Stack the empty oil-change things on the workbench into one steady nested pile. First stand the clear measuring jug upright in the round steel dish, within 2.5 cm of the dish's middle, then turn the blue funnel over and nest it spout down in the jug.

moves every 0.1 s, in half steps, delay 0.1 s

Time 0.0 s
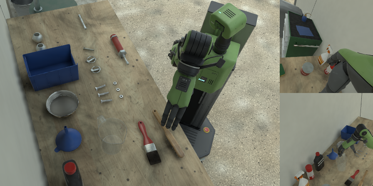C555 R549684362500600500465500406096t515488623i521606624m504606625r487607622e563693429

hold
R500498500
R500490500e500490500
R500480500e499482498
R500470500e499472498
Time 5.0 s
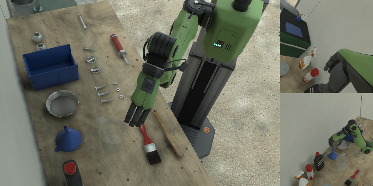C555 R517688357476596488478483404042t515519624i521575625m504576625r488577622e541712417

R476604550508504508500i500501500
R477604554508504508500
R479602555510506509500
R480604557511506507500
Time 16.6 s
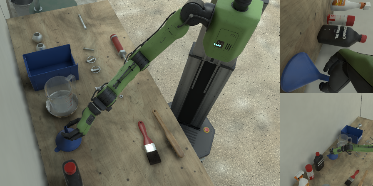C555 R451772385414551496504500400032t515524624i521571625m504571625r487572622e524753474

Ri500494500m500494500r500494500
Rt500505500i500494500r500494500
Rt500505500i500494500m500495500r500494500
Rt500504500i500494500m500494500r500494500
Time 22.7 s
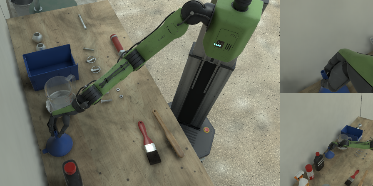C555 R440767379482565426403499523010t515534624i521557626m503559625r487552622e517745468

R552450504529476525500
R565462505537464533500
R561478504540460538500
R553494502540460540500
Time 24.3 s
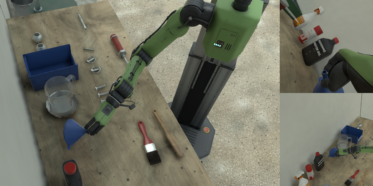C555 R478769384441576474482456412009t515533624i522557625m504558625r487552622e530759487

R553542508534466547500t504519493
R550540508533468545500
R545538509529470542500
R536540506521478532500
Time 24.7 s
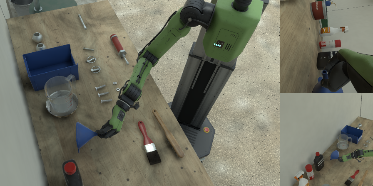C555 R488777386424560473517479404009t516533624i522557625m504558625r487552622e539764491

R525548506516484520500
R514546503508490510500
R506540501
R502524500502498500500
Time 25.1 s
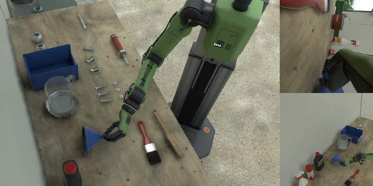C555 R493786387419550470532494405009t516533624i522557625m504558625r487552622e545767493

hold
hold
Rt502520493m500496499
Rt501518494i499487495
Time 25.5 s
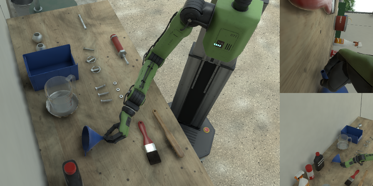C555 R493789387419550470532495406009t516533624i522557625m504557624r487552622e546768493

Rt501508498i499494498m500498499
Rt501500500i500501500m500500499
Rt501498500i500502500m500501500r500502500
Rt500497500i500503500m500503500r500504500
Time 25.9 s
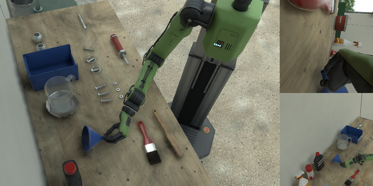C555 R493789387419550470532495405012t516532624i522559626m504558624r487552622e546768493

Rt500497499i500503499m500504500r500505500
Rt500494500i500509500m500508501r500512500
Rt499496500i500507500r500510500
Ri499505500r500510500
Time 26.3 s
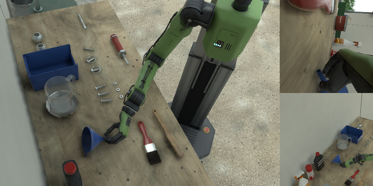C555 R493789387419550470532495405024t516526624i522565625m504565625r487562622e546768493

Rr500505500
Rm500501500
hold
hold
R508468502500502500500t500498500i500502500m500503500r500502500
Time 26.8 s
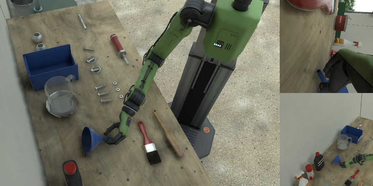C555 R493789387419550470532495405028t515525624i521568625m504568625r487568622e546768493

R512438501499506496500t500495500i500505500m500505500r500505500
R500422490501518480500
R483424476502534464500
R471428466503544453500
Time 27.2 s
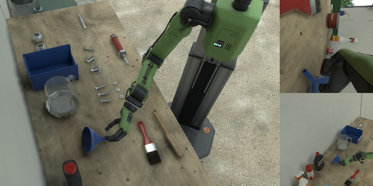C555 R494777386422557477523493403037t515521624i521573625m504572625r487573622e544767490

R465438467503548451500
R461446472505550452500
R458452478507552452500
R457462482509552455500
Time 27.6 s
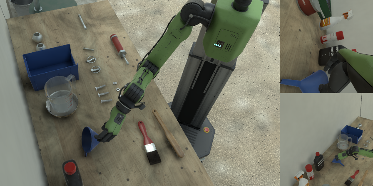C555 R487765380443582503486494401038t515520624i521573625m504573625r487573622e537760468

R456472486510552455500
R455480491512554458500
R455486498514554458500
R458496505515554460500
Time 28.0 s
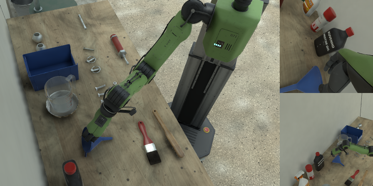C555 R479760378478594526450512414038t515520624i521573625m504573625r487573622e529745449

R461502509515552462500
R468508513514546466500
R478510513513540472500
R487512513509532478500
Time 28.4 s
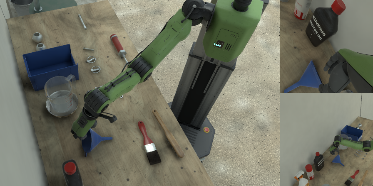C555 R473761381518591538428539442038t515520624i521573625m504573625r487573622e522723436

R493510513508526483500
R497508512505520489500
R498506510504514491500
hold
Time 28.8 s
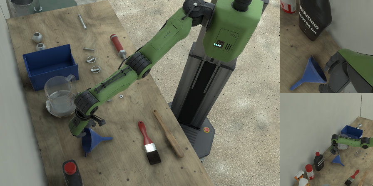C555 R473762383532587538425548455038t515520624i521573625m504573625r487573622e520716434

hold
hold
R502500500
hold
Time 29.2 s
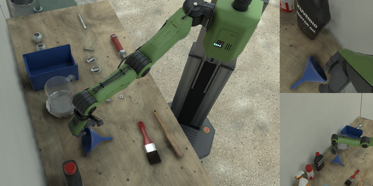C555 R473763383534586538425549456038t515520624i521573625m504573625r487573622e520714433

R502504500t500503500i500496500m500496500r500496500
R511518498500502500500t500504500i500495500m500495500r500495500
R521532497502502500500i500495500m500495500r500495500
R523534497t500503500i500496500m500496500r500496500
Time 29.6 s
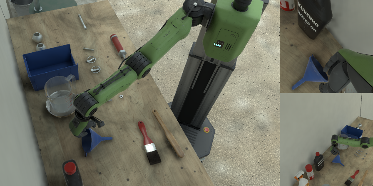C555 R474765383534586538424549457031t515523624i521569625m504569625r487569622e520716433

R516526500t500503501
R510514500m500499500
R504504501500500500500t500501500i500498500m500499500
Rt500502500i500499500m501500500
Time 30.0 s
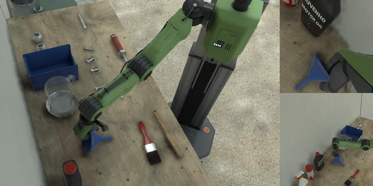C555 R477770383534586539424549457025t515526625i521566625m504566625r487566622e522721434

Ri500501500m500501500
Rt500504500i500496500m500496500r500496500
Rt500506500i500495500m500495500r500495500
Ri500495500m500495500r500495500
Rt500505500i500495500m500495500r500495500
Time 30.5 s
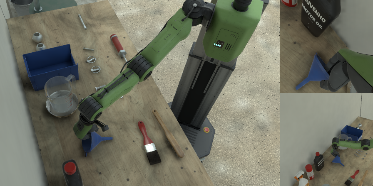C555 R477770383534586539424549457015t516532625i521561625m504562625r487562622e522721434

Rt499505500i500495500m500495500r500495500
Rt499505500i500494500m500495500r500495500
Rt500505500i500494500m500495500r500494500
Rt500505500i500494500m500495500r500494500
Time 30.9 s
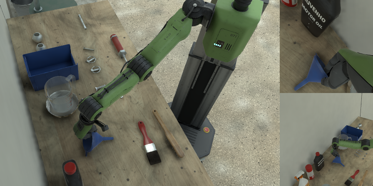C555 R477770383534586539424549457003t515537625i521555626m504556626r487556622e522721434

Rt501505498i500497498m500499499r500494500
Rt501514495i499493497m500498498r501497499
Rt502522491i499490495m500497498r501496498
Rt502522491i499488495m500496498r501496498
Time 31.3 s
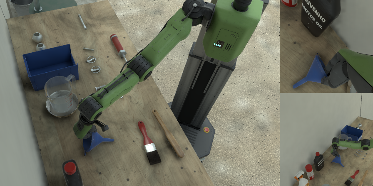C555 R477770383534586539424549457000t515539625i521554626m504554625r487552622e522721434

R500496500t502522491i499487495m500495498
R500478502500500502500
R494456507499500506500t501521491
R485442519495502511500i500486494
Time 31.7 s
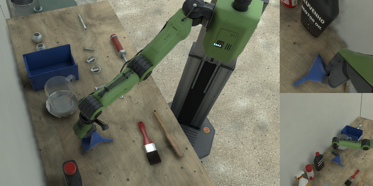C555 R477767383533586539424549457000t516539624i520554626m504553625r487551622e522721434

R480438532492504519500
R475438544489506528500
R474438551486506534500
R474436558483506539500
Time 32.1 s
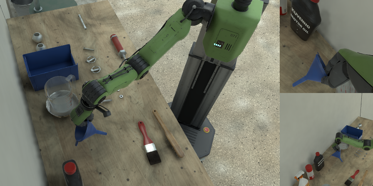C555 R471753391517594530415529457000t516539624i522553625m504553625r487551622e519730445

R476432560480506543500
R474428566478506548500
R474424574475506554500
R475422578474506558500
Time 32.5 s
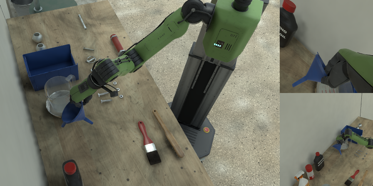C555 R465740403489598517409497458000t516539624i522553625m504553625r487551622e514736458

R476422583474506558500
R476428583479504555500
R475438582484504552500
R476458575496504542500
